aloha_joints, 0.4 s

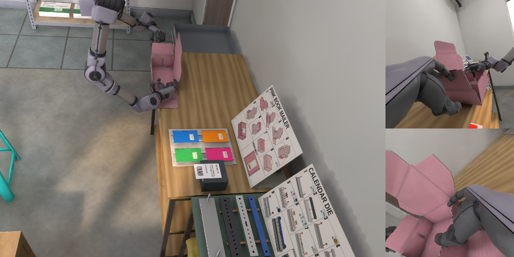R joints -18 4 67 -64 56 134, 327 -94 864, 5 99 -13, 100 -6 -7, 46, tips 19 6 124, 24 89 126, 5 44 73, -11 40 65, -27 38 58. L joints -15 23 69 -65 79 80, 297 206 890, -1 -75 -66, -51 57 -64, 33, tips 15 -13 125, 23 -79 126, 5 -44 74, -11 -40 66, -27 -38 60. Torso joints 579. Base. Camera 60 -1477 2039, 22 64 -73, 97 -17 14
[-0.262, 0.408, 1.210, -1.136, 1.381, 1.394, 0.35, 0.015, -0.013, 0.125, 0.023, -0.079, 0.126, 0.005, -0.044, 0.074, -0.011, -0.040, 0.066, -0.027, -0.038, 0.060, -0.318, 0.071, 1.165, -1.121, 0.982, 2.334, 0.48, 0.019, 0.006, 0.124, 0.024, 0.089, 0.126, 0.005, 0.044, 0.073, -0.011, 0.040, 0.065, -0.027, 0.038, 0.058, 0.579, 0.000, 0.000, 0.000]

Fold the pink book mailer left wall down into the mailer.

[-0.256, 0.399, 1.236, -1.177, 1.387, 1.401, 0.35, 0.015, -0.013, 0.125, 0.023, -0.080, 0.126, 0.005, -0.044, 0.075, -0.011, -0.040, 0.066, -0.027, -0.038, 0.060, -0.321, 0.072, 1.154, -1.123, 0.981, 2.332, 0.49, 0.015, 0.004, 0.124, 0.024, 0.089, 0.125, 0.005, 0.044, 0.072, -0.011, 0.040, 0.064, -0.027, 0.038, 0.058, 0.578, 0.000, 0.000, 0.000]
